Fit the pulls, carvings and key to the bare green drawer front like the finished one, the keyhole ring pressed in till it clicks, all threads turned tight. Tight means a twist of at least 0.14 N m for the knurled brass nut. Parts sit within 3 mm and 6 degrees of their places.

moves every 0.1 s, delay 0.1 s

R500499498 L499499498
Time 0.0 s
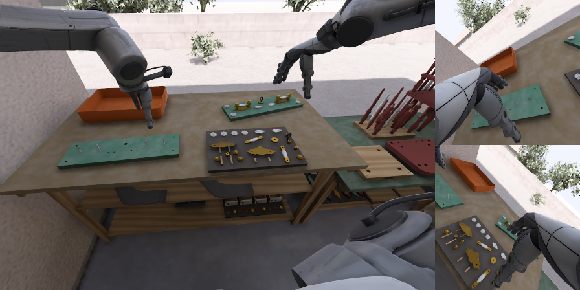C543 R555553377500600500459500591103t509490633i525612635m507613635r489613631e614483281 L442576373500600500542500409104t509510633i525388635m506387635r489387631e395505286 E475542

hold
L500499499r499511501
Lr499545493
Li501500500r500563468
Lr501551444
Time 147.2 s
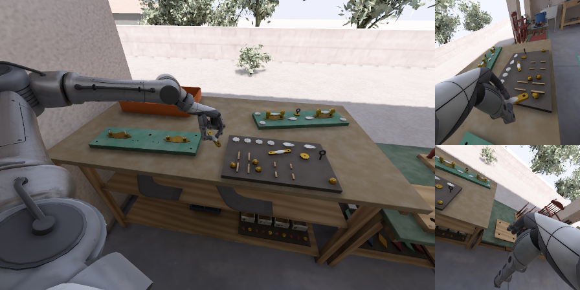C539 R652555270500600500549500587103t509490633i525612635m507613635r489613631e610485166 L489593380521595477415506448003t517463622i519437624m507452568r489453560e384530329 E529539

L447499514500487500500t501490496
L447499514501487500500t501490496
L447499513501487500500t501490496
L447499513500487499500t501490496
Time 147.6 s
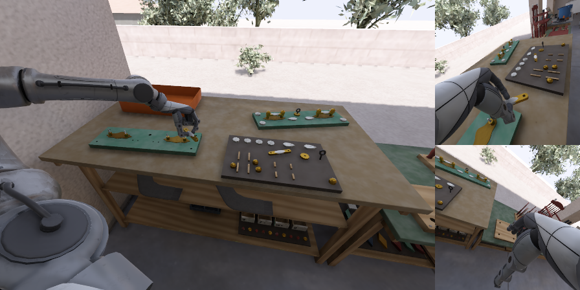C539 R652555270500600500549500587103t509490633i525612635m507613635r489613631e610485166 L467593386525595482427507432003t517463622i519437624m507452568r489453560e375523316 E529539

L447499513500487499500t501490496
L448499514501487500500t501490496
L448499514501487500500t501490496
L447499513500487500500
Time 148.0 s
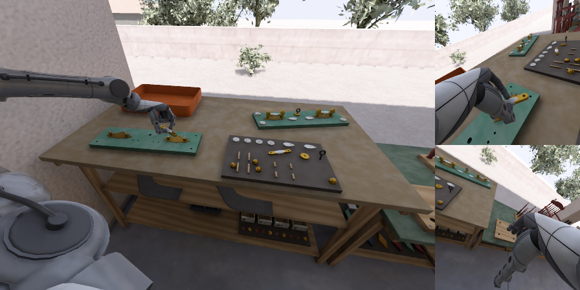C539 R652555270500600500549500587103t509490633i525612635m507613635r489613631e610485166 L445593393530595488442508419003t517463622i519437624m507452568r489453560e372518307 E529539

L447499513500487500500
L448499513501486500500
L447499513501486500500
L447499513501487500500
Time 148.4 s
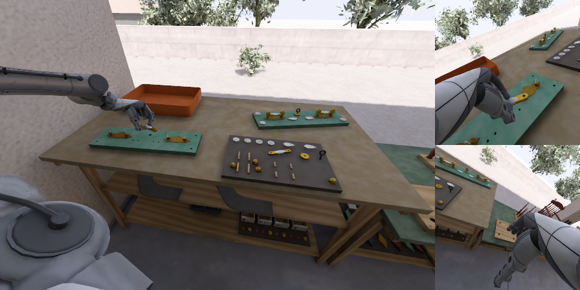C539 R652555270500600500549500587103t509490633i525612635m507613635r489613631e610485166 L422593399533594495459509409003t517463622i519437624m507452568r489453560e371515302 E529539

L448498513501487500500e497502495
L448500513501487501500
L450503513501487501500
L452507512501487500500
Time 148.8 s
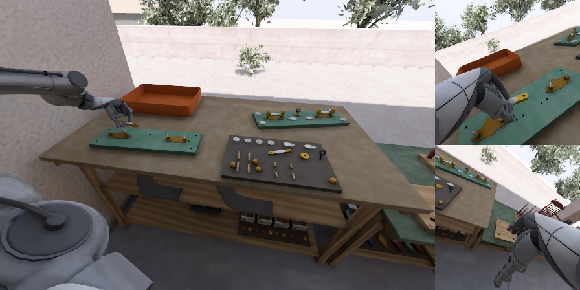C539 R652554270500600500549500587103t509490633i525612635m507613635r489613631e610485166 L399593406533594502477510403003t517463622i519437624m507452568r489453560e370516300 E529539

L463512509501490500500
L478516505500494501500
L491515502500497501500
L498511499
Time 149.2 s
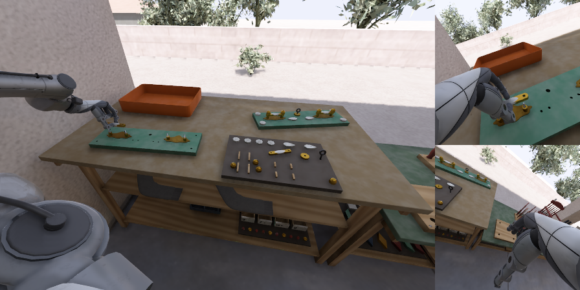C539 R652554270500600500549500587103t509490633i525612635m507613635r489613631e611485166 L386599409533594506490510401003t517463622i519437624m507452568r489453560e370518303 E529539

L501505498
L500502498
L500500499
hold
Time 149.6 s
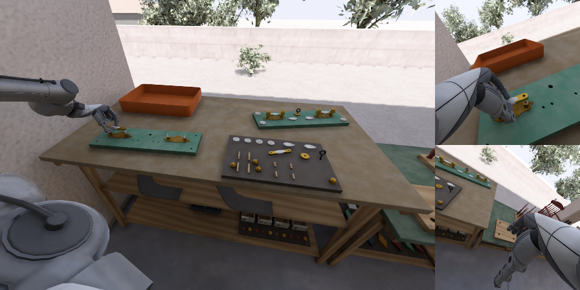C539 R652554270500600500549500587103t509490633i525612635m507613635r489613631e610485166 L386602409533594507490511401003t517463622i519437624m507452568r489453560e370518304 E529539

hold
hold
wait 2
L502498498
hold
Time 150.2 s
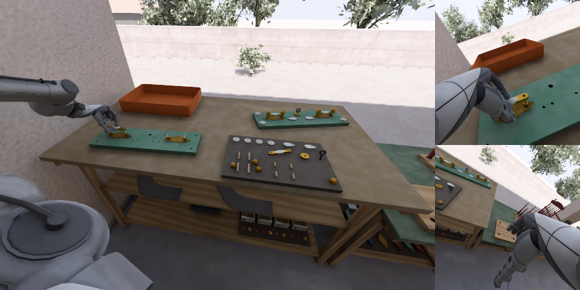C539 R652554270500600500549500587103t509490633i525612635m507613635r489613631e610485166 L386602409533594507490511401003t517463622i519437624m507452568r489453560e370518304 E529539

L501498498
hold
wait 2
L500499498502499500500
L499499498503497500500
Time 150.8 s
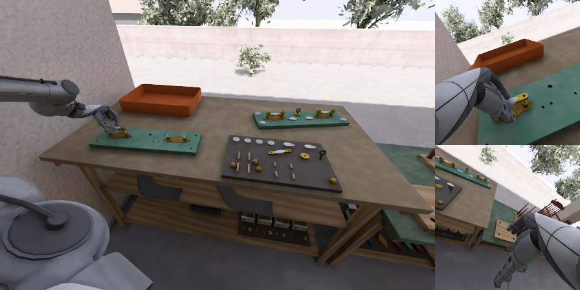C539 R652554270500600500549500587103t509490633i525612635m507613635r489613631e610485166 L386602409533594508491511401003t517463622i519437624m507452568r489453560e370518303 E529539

L499499498
L500500499
L501502499
L500503499
